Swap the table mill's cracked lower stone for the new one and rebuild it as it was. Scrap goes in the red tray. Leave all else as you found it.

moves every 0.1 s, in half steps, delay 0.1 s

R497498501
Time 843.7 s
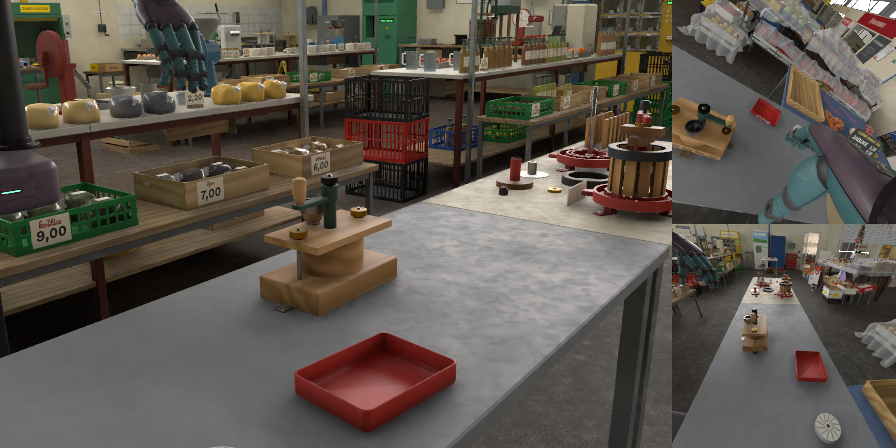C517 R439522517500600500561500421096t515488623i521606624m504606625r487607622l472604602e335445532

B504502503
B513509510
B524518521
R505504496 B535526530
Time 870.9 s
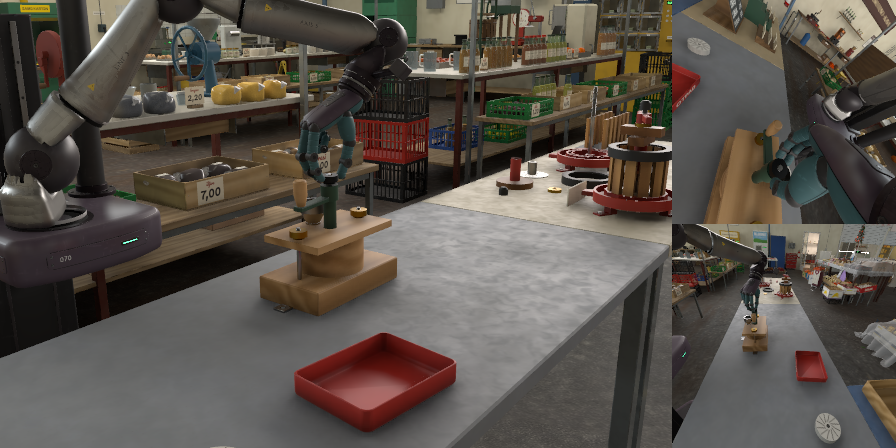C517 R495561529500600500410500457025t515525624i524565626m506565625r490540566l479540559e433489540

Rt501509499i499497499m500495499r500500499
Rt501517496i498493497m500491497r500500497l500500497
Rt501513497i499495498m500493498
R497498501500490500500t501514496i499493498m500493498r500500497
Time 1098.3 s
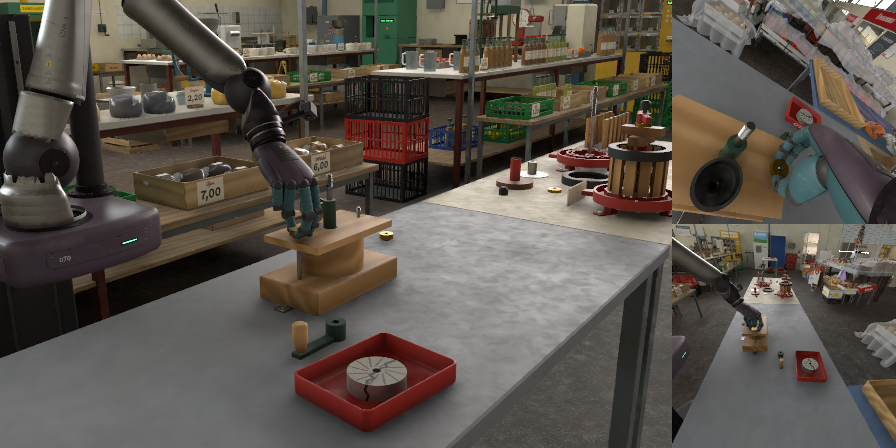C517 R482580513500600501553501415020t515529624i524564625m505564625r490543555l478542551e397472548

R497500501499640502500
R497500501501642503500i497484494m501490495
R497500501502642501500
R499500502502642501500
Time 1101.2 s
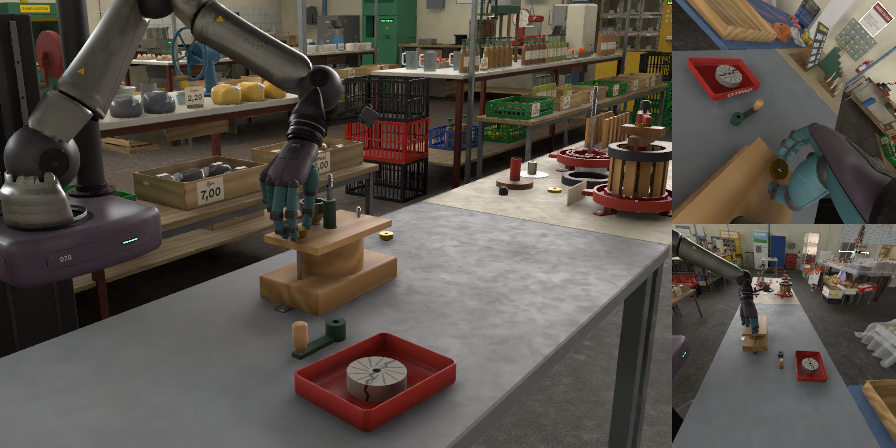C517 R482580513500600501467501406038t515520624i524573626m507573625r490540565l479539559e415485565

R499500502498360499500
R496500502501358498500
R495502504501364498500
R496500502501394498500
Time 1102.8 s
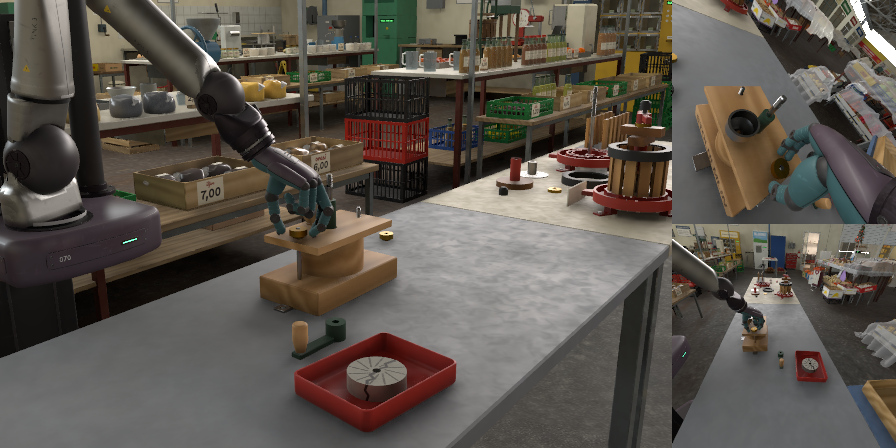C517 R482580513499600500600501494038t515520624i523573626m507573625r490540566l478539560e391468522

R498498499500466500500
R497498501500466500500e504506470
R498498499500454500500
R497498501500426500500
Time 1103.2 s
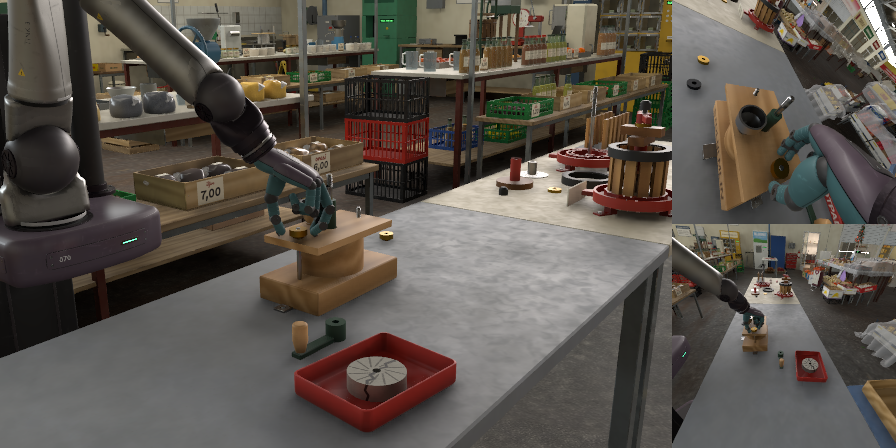C517 R482580513499600500599501512038t515520624i523573626m507573625r490540566l478539560e391469515

R498498499501396498500
R498498499501374498500
R499498497501364498500
R497500498500360500500
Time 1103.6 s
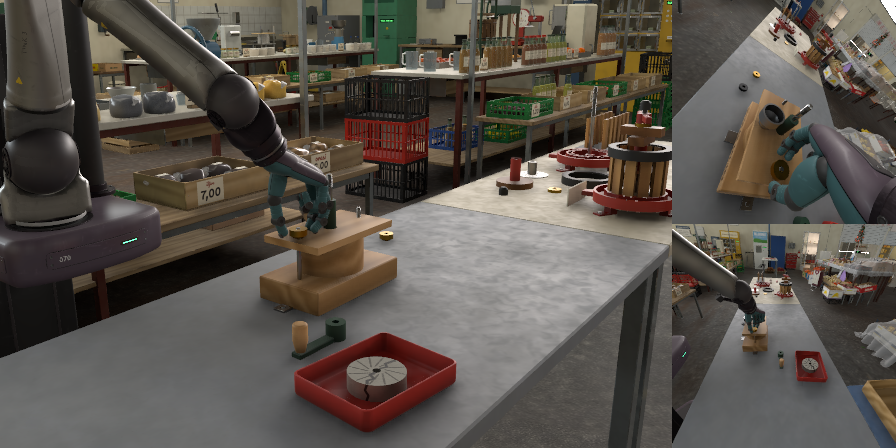C517 R482580514500600500576500565038t515520624i523573626m507573625r490540566l478539560e395473501

R497502498500360500500
R497502498500358500500
R497502498499360502500e600570469
R497500498499360502500
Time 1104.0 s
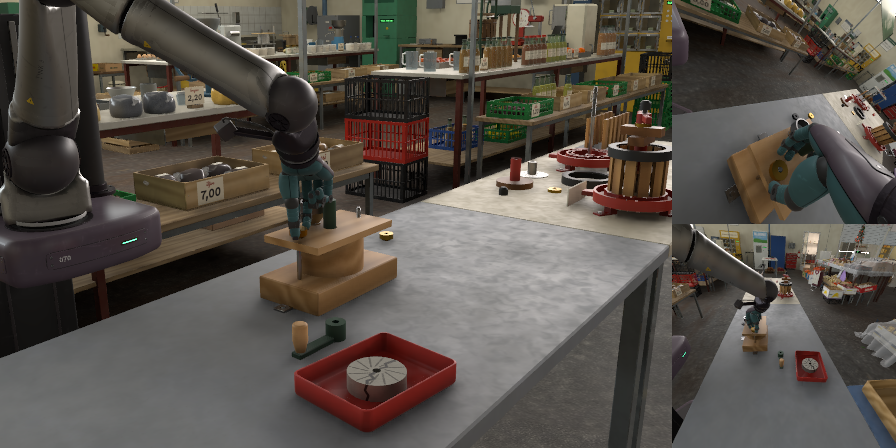C517 R482580514501600500501500600038t515520624i523573626m507573625r490540566l478539560e409485487

R497500501499360502500
R498502499497358501500
R498502499497364501500
R497500501497386501500
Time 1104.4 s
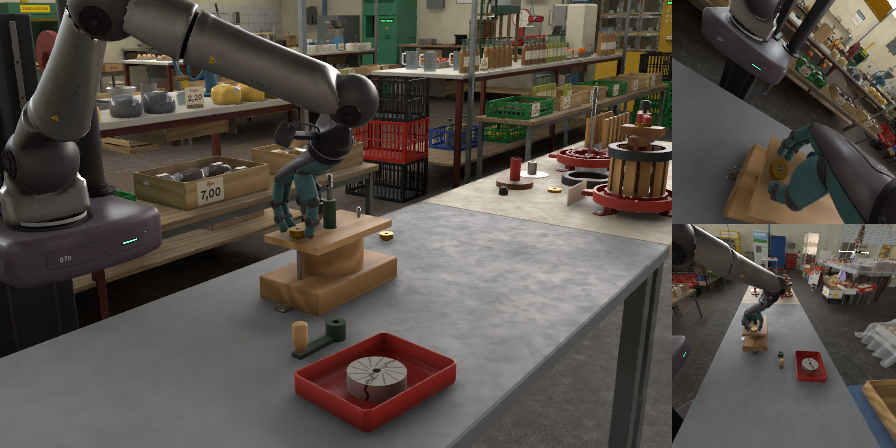C517 R482580513501600501432500574038t515520624i523573626m507573625r490540566l478539560e425495486

R497498501497416501500
R499498502497452501500
hold
hold
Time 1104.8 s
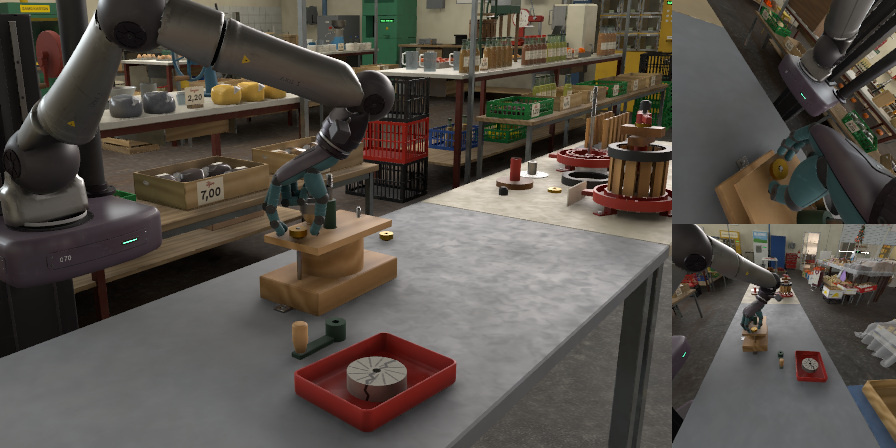C517 R482580513500600501401500515038t515520624i523573626m507573625r490540566l478539560e431498490

hold
Ri500498500m500499500
Rt500504500i500495500m500495500
Ri500495500
Ri500494500m500495500
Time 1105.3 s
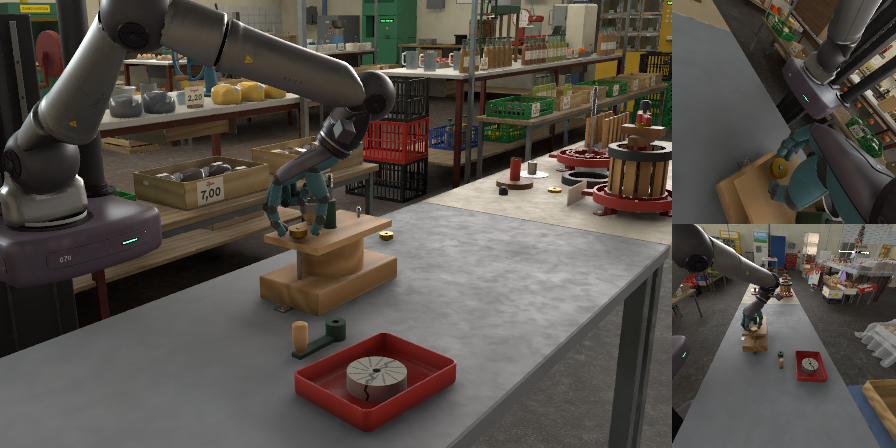C517 R482580513500600500401500513036t516521624i523571626m507571625r490540566l478539560e432498490

Rt499503500i500494500m500495500
Rt499503500i500494500m500495500
Rt500503500i500499499m500495500
Rt500504501m499500500
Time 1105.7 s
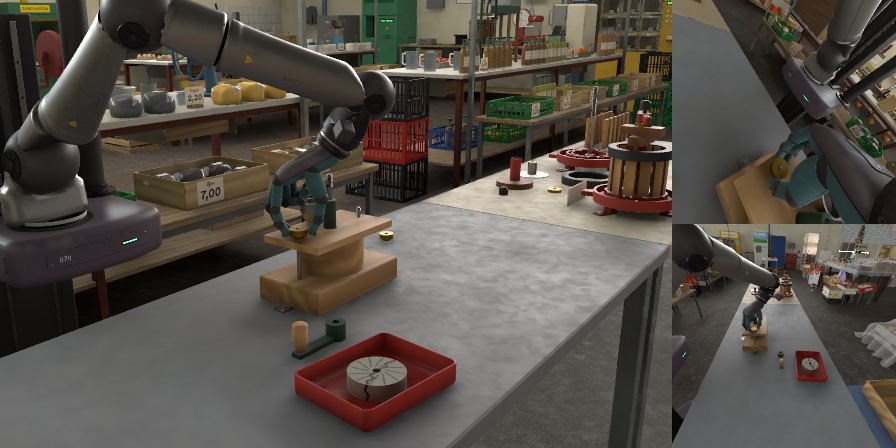C517 R482580513500600500401500513025t515525624i524565626m507565625r490540566l478539560e432498490

Rt501506499i499494499m500497499
Rt501516495i499488497m500491496r500500497l501501498
Rt502525491i498484495m499486494
R497498501500514500500t502526491i498484495m499486494r500500497l501500497
R498498499500536500500t502526491i497484495m499486494r500500497l500500498
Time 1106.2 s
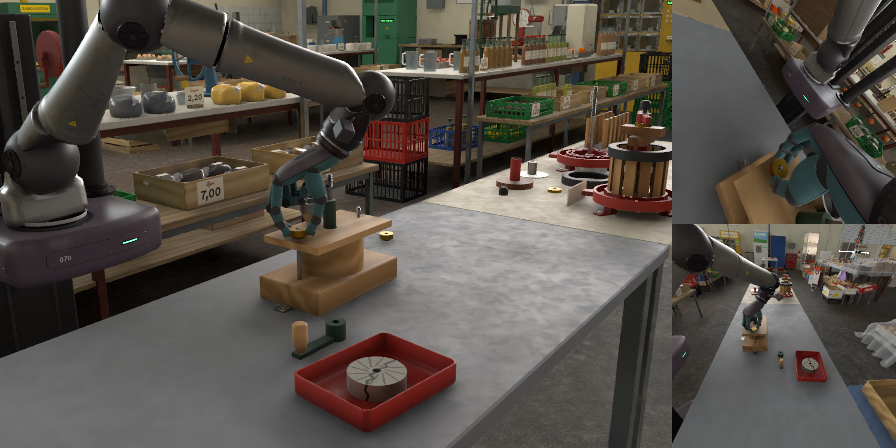C517 R482580513500600500401500513021t515527624i524563625m506564625r490540564l479540558e432498490

R498498499500570500500r500500497l500500498
R498498499501602498500r500500497l500500498
R497498501501626498500r500500497l501501498
R498498499501636498500
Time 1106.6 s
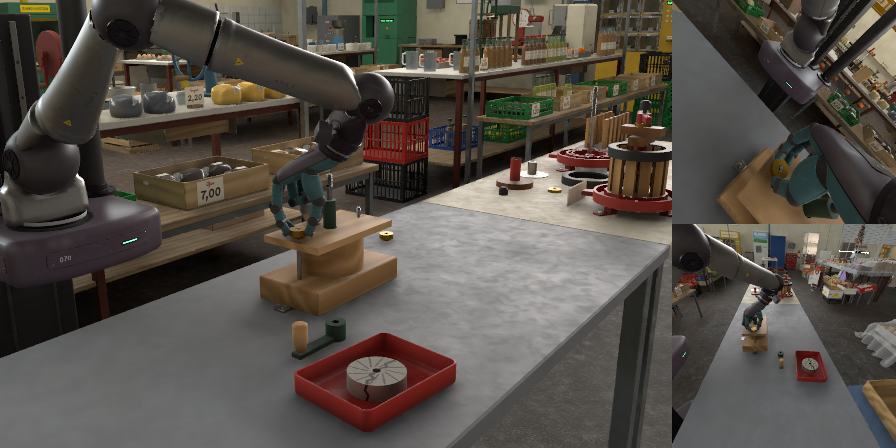C517 R482580513500600500412500547021t514527624i524563625m506563625r490540560l479540555e428497488

R498498499500640500500r500501498l500501498
R498498499500640500500e409436511
R498498499500642500500
R498498499501640498500t504527490i498486495r499501499l500501498
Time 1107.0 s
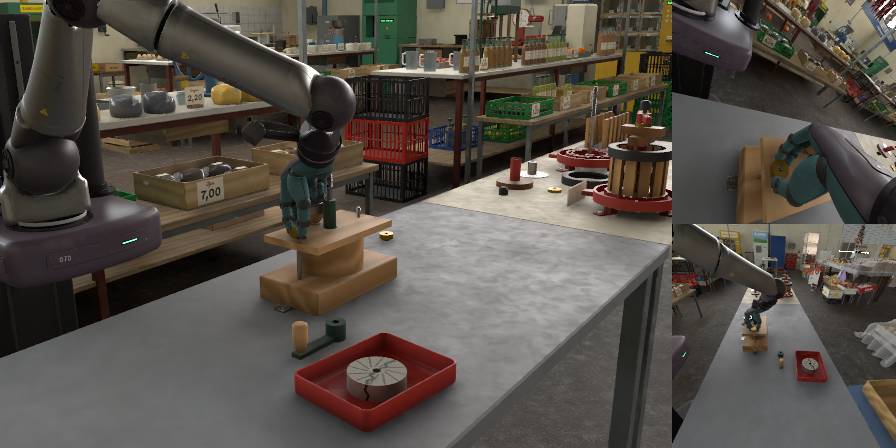C517 R482580513499600499477500597021t514527624i524562625m506563625r491541558l479541553e414488485

R498498499501640498500
R497498498501640498500
R496500500498640499500r500501499
R496500500498636499500
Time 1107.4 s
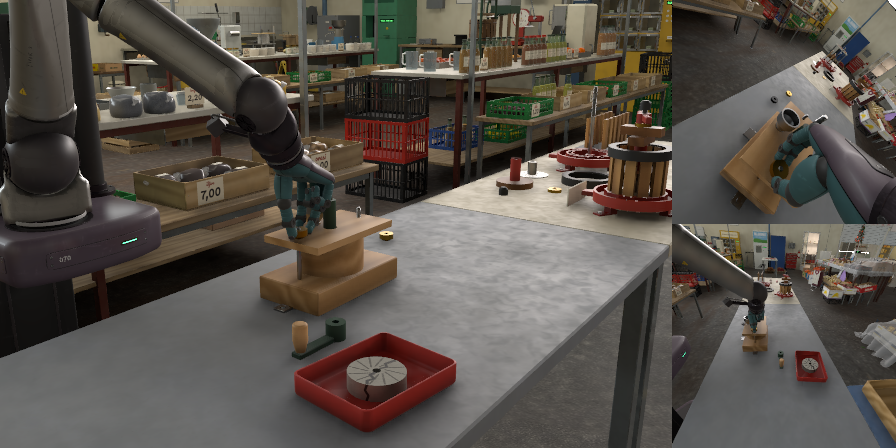C517 R482580513499600500559500581020t514527624i525562625m506563625r490542557l478542551e399476495

R496500500498616499500
R496498500498584499500
R495498501498556499500
R495500501500542500500
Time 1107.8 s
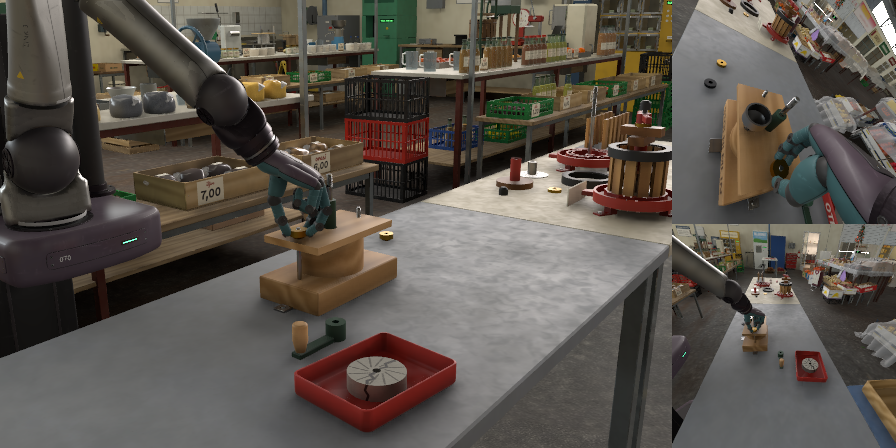C517 R482580513499600500598500521020t514528624i525562625m506564625r490542556l478542551e391470513

R495500501500536500500
R495500501500534500500
R496500502497534501500
R496500502499536502500t505526491i496485495r500501500e504498549
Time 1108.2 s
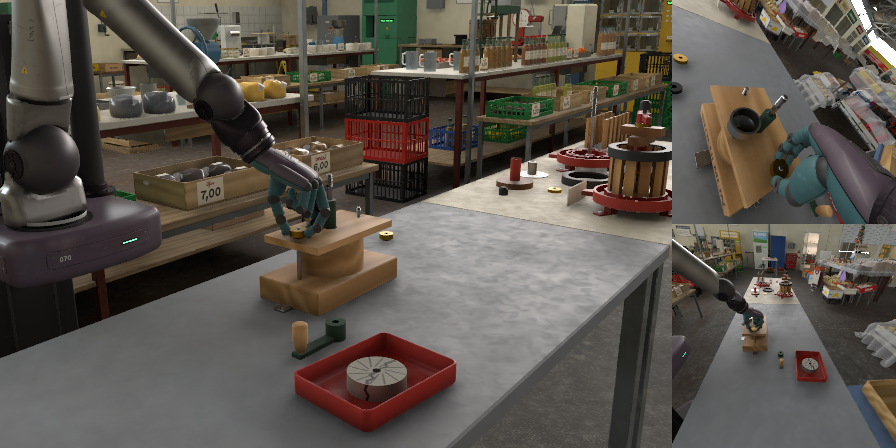C517 R482580513500600501600500495020t514528624i525563625m506564625r490542556l478542551e391468521

R496500502499536502500
R495500501499536502500
R495500501497536501500e506502548
R496500502496536502500
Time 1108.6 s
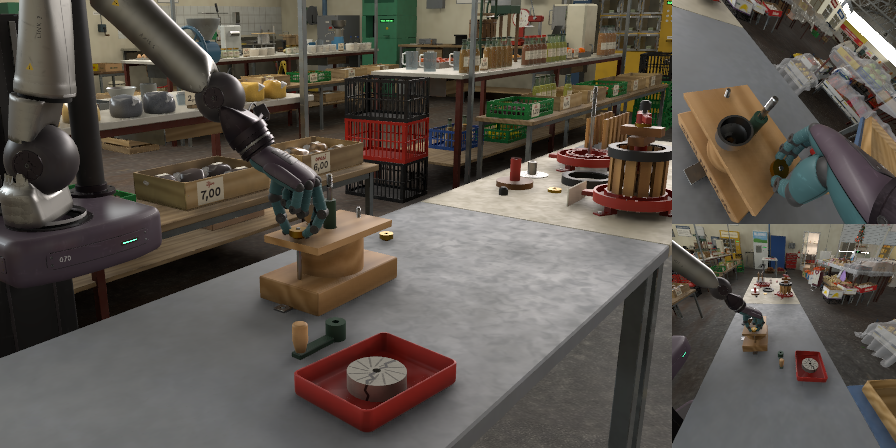C517 R482580513501600502596500473021t515528624i523563626m506564625r490543556l478542551e391468529

R496500502496538502500
R497500501498538503500
R497500501497538501500
R497500501499558502500e520510545
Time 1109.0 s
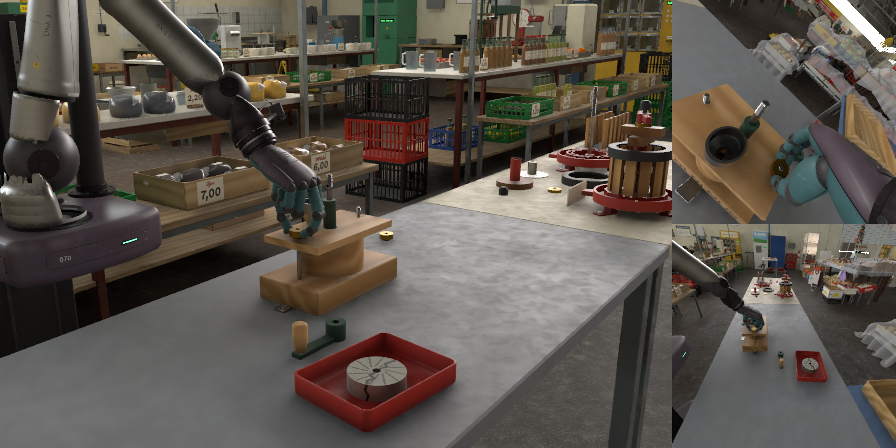C517 R482580513501600501587500451020t515528624i523563626m506564625r490543556l478542551e393469537

R496500502498588503500
R497500501498616503500t502526491i498483494
R496498502496630502500
R496498502496638502500
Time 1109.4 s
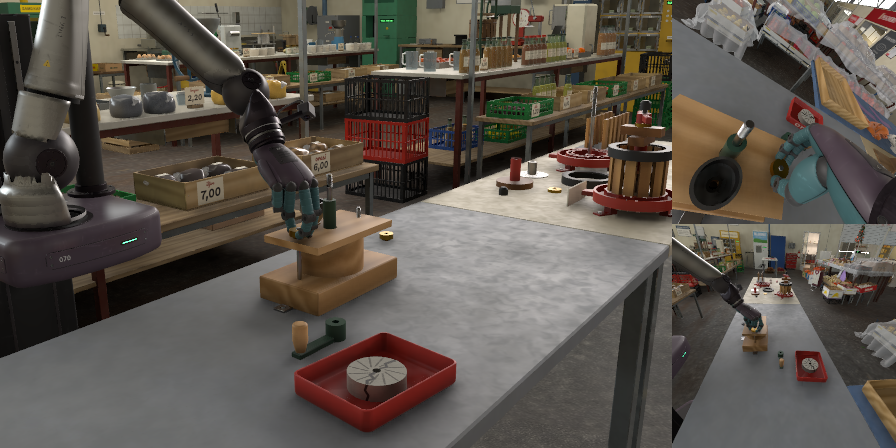C517 R482580513501600502554501416021t516528624i523563626m506563625r490543556l478542551e398471546

R496500502498640503500
R496500502498640503500
R498500503501638503500
R498500503502638501500
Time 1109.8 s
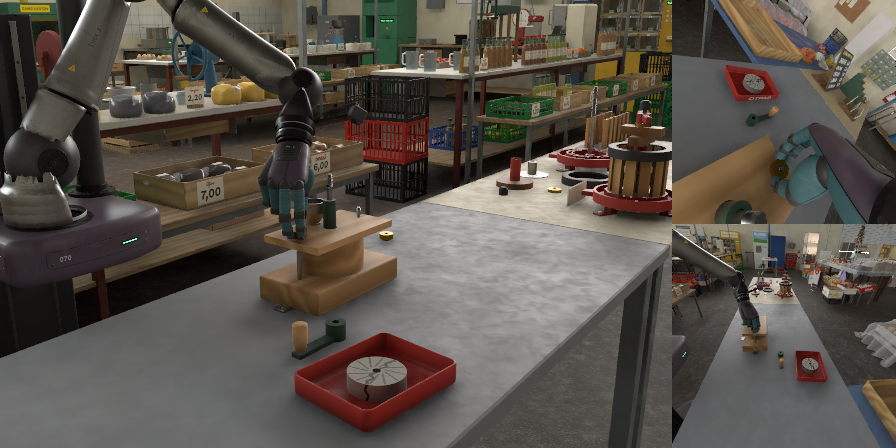C517 R482580513501600500472500404021t515527624i523563626m506563625r490543556l478542551e414482559

R498500503502640501500e600574497
R498500503502640501500
R499500502502640501500
R499500502502624501500
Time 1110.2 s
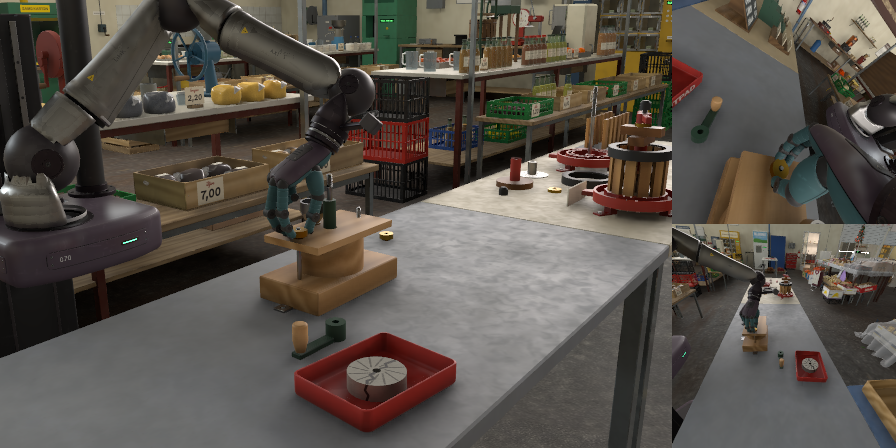C517 R482581513500600499409500459020t515527624i524563626m506563625r490543556l478542551e431494559

R499500502502600501500
R497498501503568499500
R497498501501536498500
hold
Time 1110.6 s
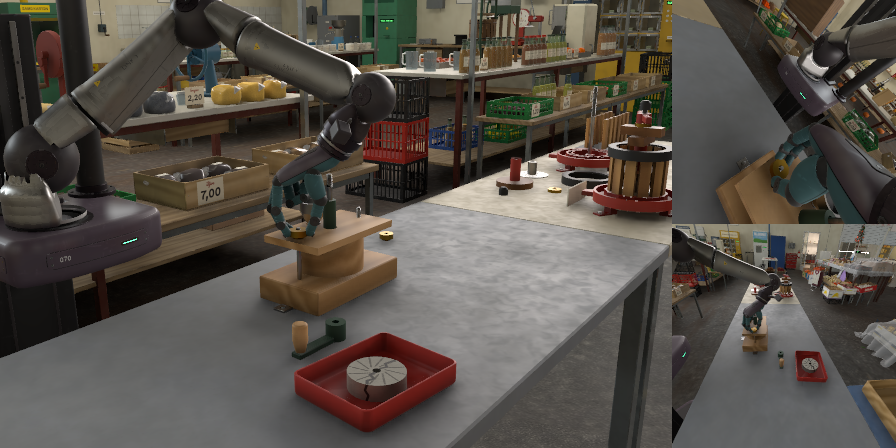C517 R482581513499600499403499523020t515528624i524563626m506563625r490543556l478542551e440499553

hold
hold
Rt502521493i498488496m500490496
R497498501501494498500t501507498i499496499m500496499
R497498501501474498500t500499500i500501500m500501500
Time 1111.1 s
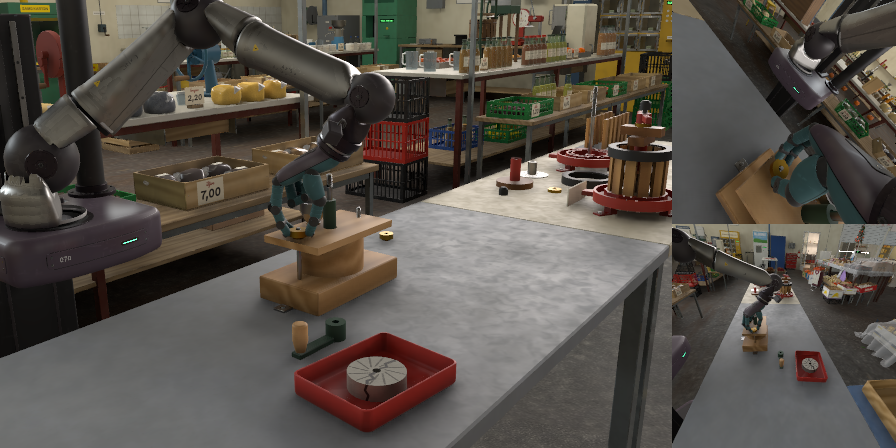C517 R482581513499600500404500529021t515527624i524563626m506563625r490543556l478542551e440499552

R497498501501448498500t500497500i500503500m500503500
R497498501500414500500t500495500i500505500m500505500
R497498501498384499500t499492500i500510499m500509500r500498503l500498504
R498498499498366499500t500495500i500508499m500507500r500497504l500499503
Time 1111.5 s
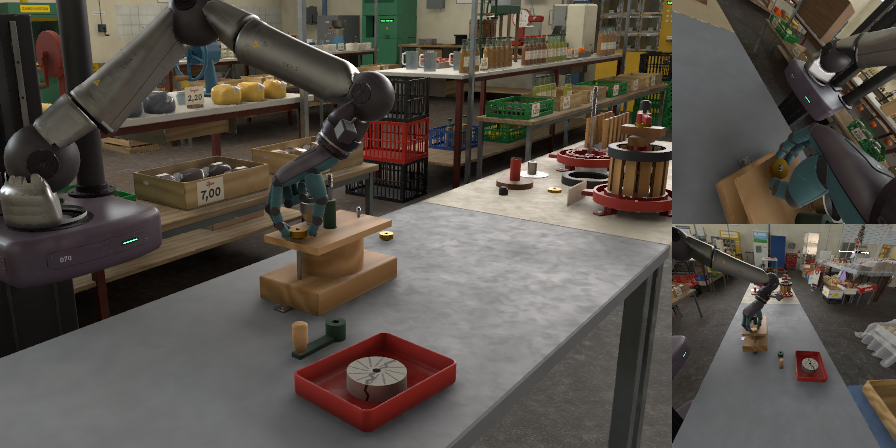C517 R482581513500600500400500503028t515524624i524567626m506567625r490543556l478542551e438498555

R497498501500360500500t500498500i500504500r500498507l501498506
R498496499500358500500t500501500m501501500l501499504
R498496499498358499500r500500504l500500503
R498498499498358499500r500500502l500500502
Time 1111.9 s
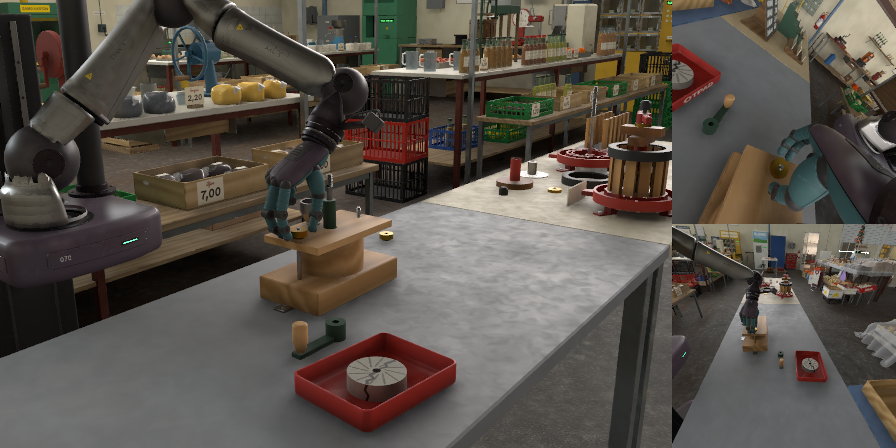C517 R482581513500600501430501429039t515519624i524574626m506574625r490540563l479539557e425489561

R497498501498358499500r500500502l500500502
R496500502498356499500
R496500502498358499500
R496500502498360499500
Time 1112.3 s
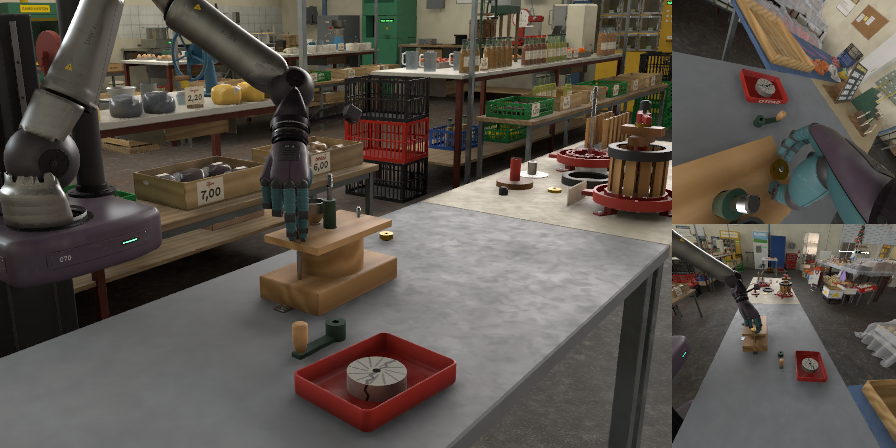C517 R482580513500600501508501400039t515520624i524574626m507574625r490540566l478539559e407477556

R496500502500366500500
R496500502501392498500
R497498501499424497500
R497498501499448497500
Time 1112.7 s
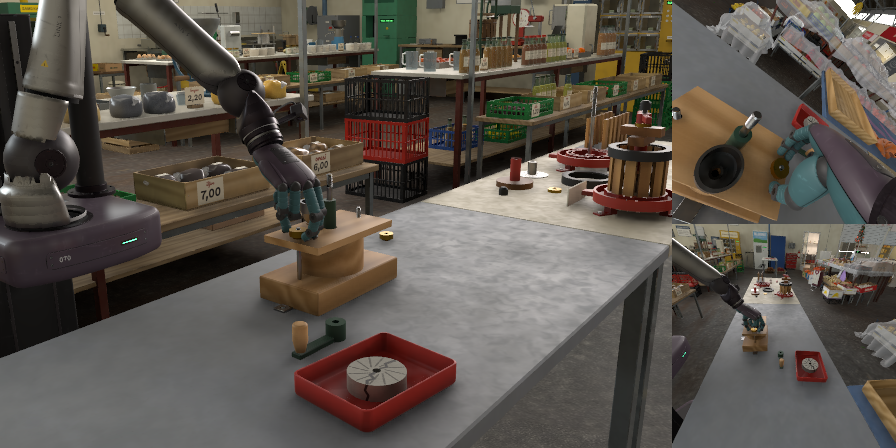C517 R482581513499600501577501436039t515520624i524574626m507574625r490540566l478539559e395470541

R497496501501460498500
R497498498501462498500
R497498498501462498500
R498498499500462500500e494498459
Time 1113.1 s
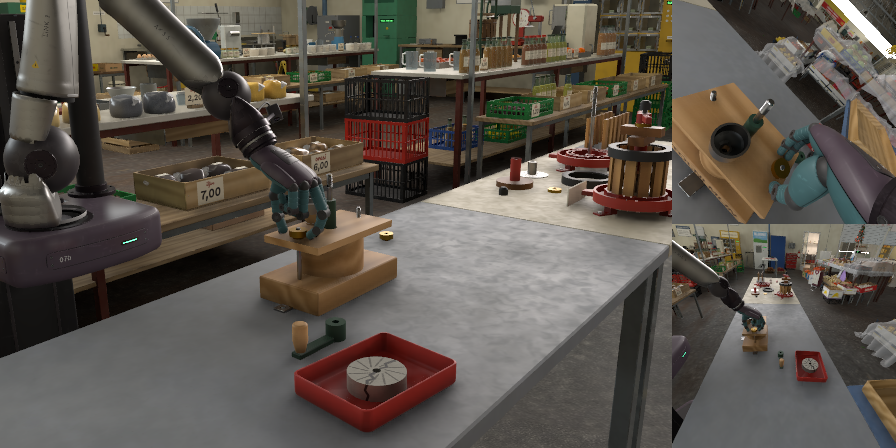C517 R482581513500600500592501461039t515520624i524574626m507574625r490540566l478539559e392468533

R498498499500462500500
R498498499500462500500
R497498498500462500500e495500453
R498498499500462500500
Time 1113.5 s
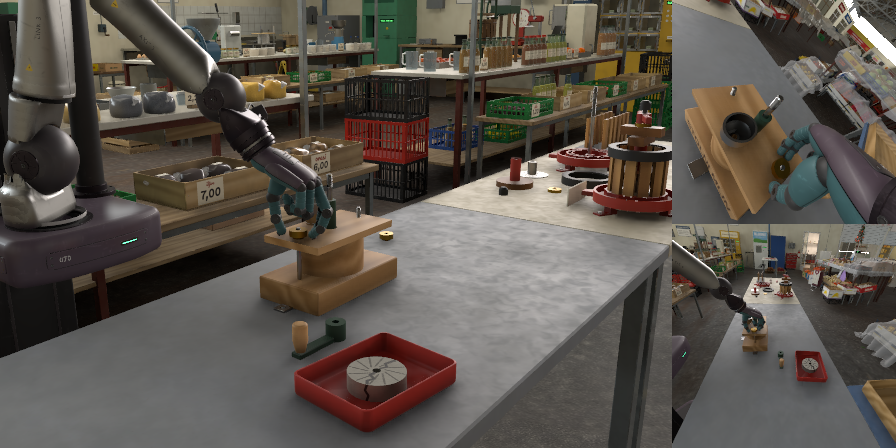C517 R482581513499600500599501483039t515520624i524574626m507574625r490540566l478539559e391468525

R497498501501462498500
R498498499501462498500e499504458
R498498499501462498500
R500498500500458500500
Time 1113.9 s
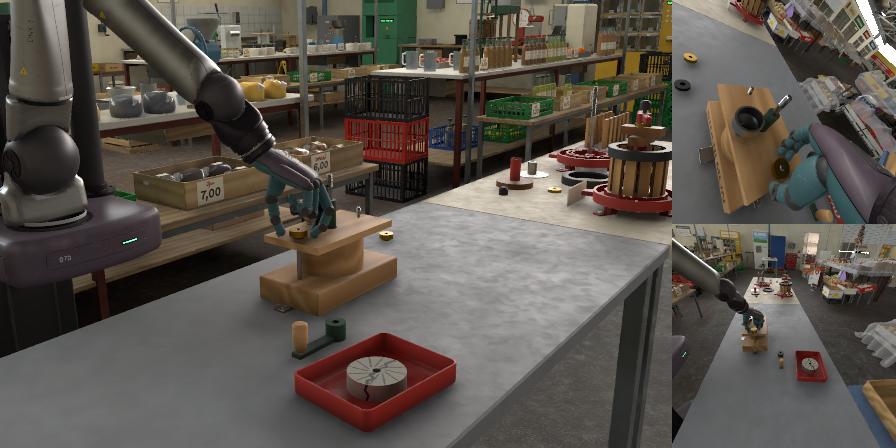C517 R482581513499600500600501506039t515520624i524574626m507574625r490540566l478539559e391469517

R498498499500432500500
R497498501500402500500
R498498499501378498500
R498498499501366498500
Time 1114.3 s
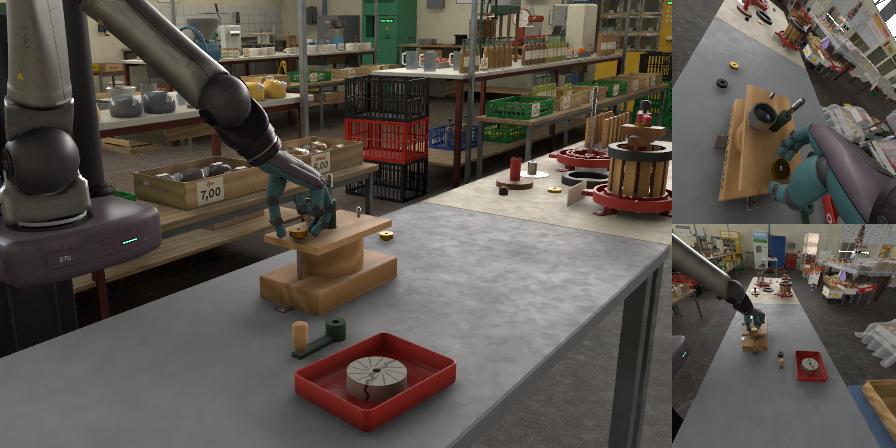C517 R482581514499600500590501543039t515520624i524574626m507574625r490540566l478539559e393471507

R497500498501360498500
R497500498500360500500
R495502497500360500500
R497502498499360502500e600572462
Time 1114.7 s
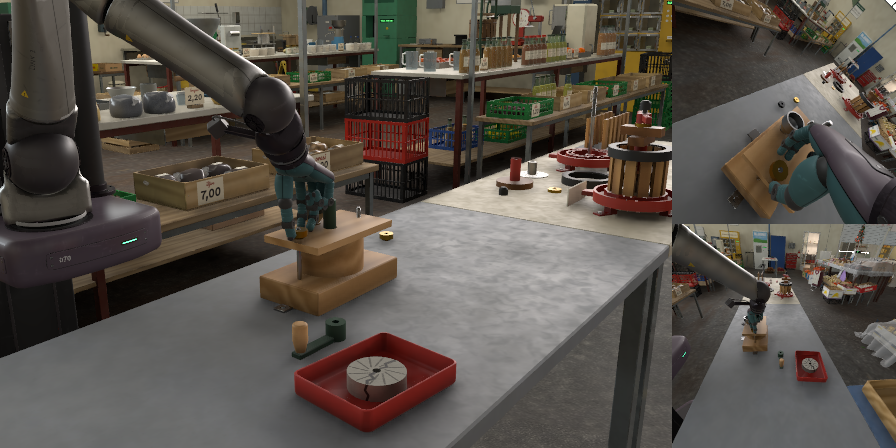C517 R482580514501600500529500596039t515520624i524574626m507574625r490540566l478539559e404481490

R497502498499358502500
R498502499499358502500
R498502499499358502500
R498500499497362501500
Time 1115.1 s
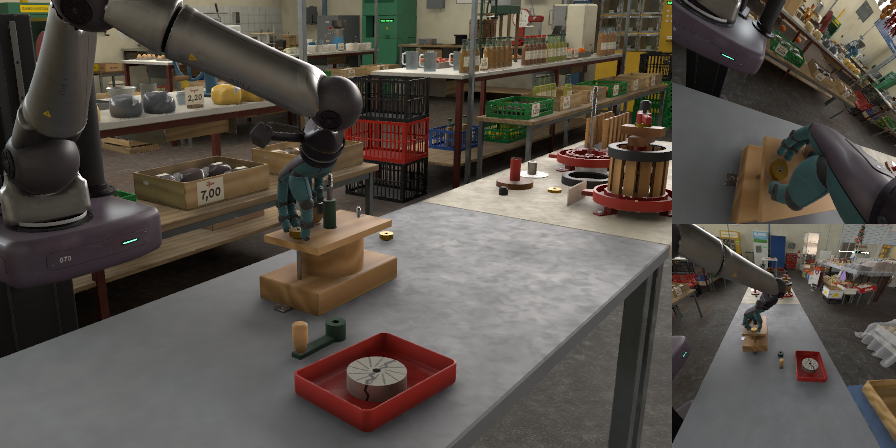C517 R482580513501600501446500584039t515520624i524574626m507574625r490540566l478539559e420492485

R498500499497380501500
R497498501497406501500
R497500501497440501500
hold
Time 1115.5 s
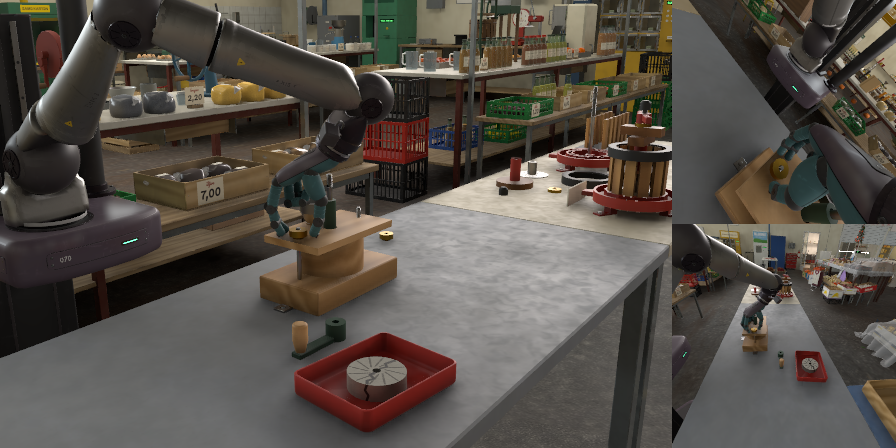C517 R482581513500600501403500525039t515520624i524574626m507574625r490540566l478539559e430498489

hold
R498498499
hold
Rt500503500i500496500m500496500
Rt500505500i500494500m500495500
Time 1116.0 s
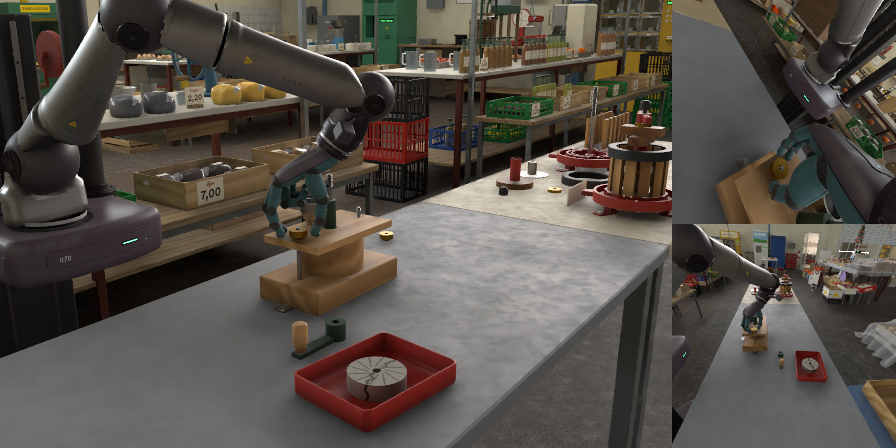C517 R482581513500600500401500512039t515520624i524574626m507574625r490540566l478539559e431498490

Ri500494500m500495500
Rt500504500i500494500m500495500
Rt500503500i500494500m500495500
Rt500504500i500494500m500495500
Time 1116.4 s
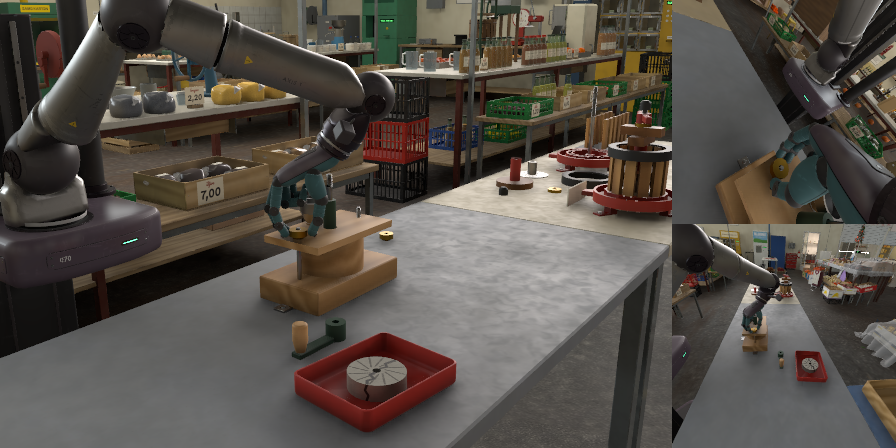C517 R482581513500600500401500513027t515525624i524567626m507568625r490540566l478539559e432498490

Rt500499500i500499500m500494500
Rt501507498i499495498m499496498
Rt502519495i498490496m499492496r500500497l501500498
Rt502525492i498487496m499490495
Rt502520495i499489497m500492497r500500497l501500497
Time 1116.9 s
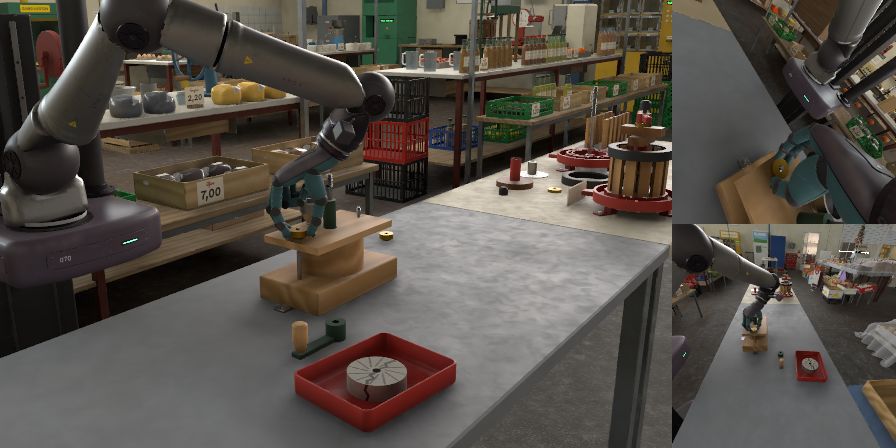C517 R482581513500600500401500513022t515527624i524563625m506563625r490540564l479539558e432498490

R497498501500518500500t502519494m500492496r500500497
R497498501500542500500t502520494m500491496r500500497l500500498
R497498501500578500500i498489496r500500497l500500498
R497498501500608500500t502521493r500500497l500500498
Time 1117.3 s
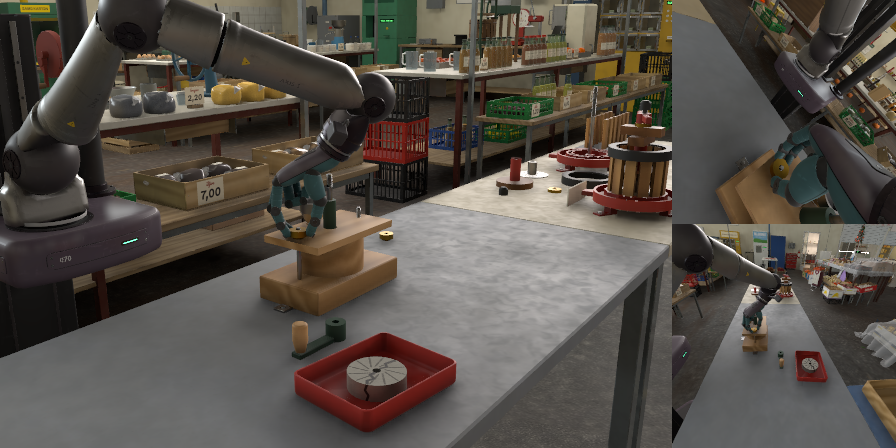C517 R482581513500600500404500528021t515527624i525563626m506564625r490540561l479539555e431498490

R497498501500630500500i497489496m499490496l500501498
R497498501500638500500r500501498l500501498
R497498501500640500500r500501498l500501498
R499498502501640498500
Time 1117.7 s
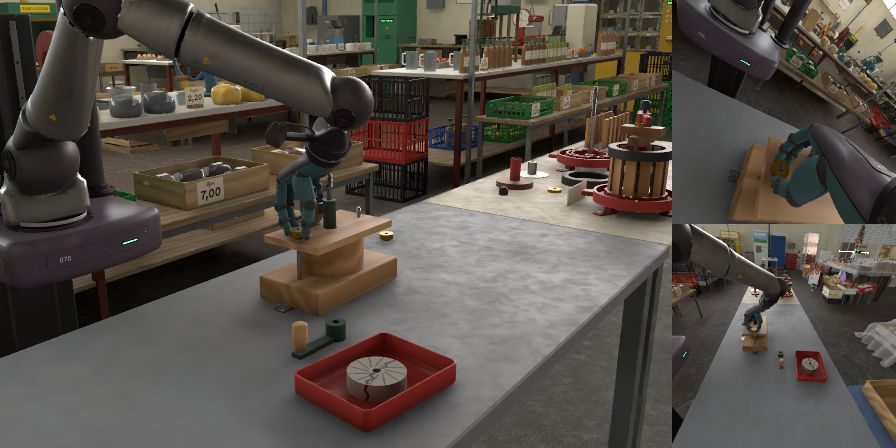C517 R482581513500600499442500581021t515527624i524563625m506563625r490540558l479540553e422494485

R499498502501640498500
R500498500501640498500t503523493r499501499l500501499
R500498500501640498500t503525492i498488497m500490496
R498498499501640498500t504528491i498487496m500488495r499502499
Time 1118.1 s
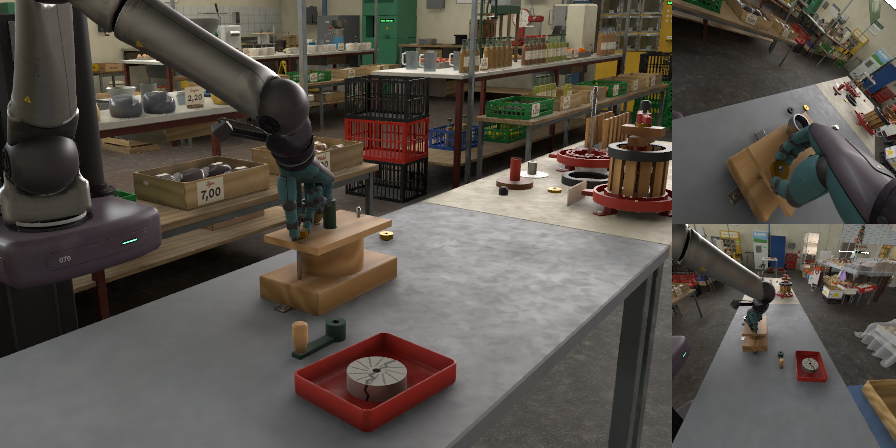C517 R482581513499600500534500594021t514527624i523562625m506563625r490541556l478541551e405482488

R498498499500640500500
R498500499498636499500t504528490
R498500499498610499500t504527490i498487495
R498498499498576499500
